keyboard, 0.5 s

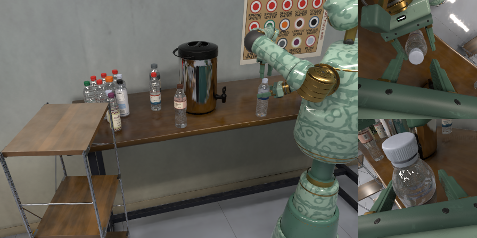R 423 652 1497, -89 32 32, 34 0 94, 76. L 439 546 1488, 1 100 -2, -81 0 -59, 50. Base. Camera 1839, -1 47 88, 100 3 0

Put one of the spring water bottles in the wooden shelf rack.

R> a6 r19 q5 j2 L> a45 r27 s105 k12 q10 l11
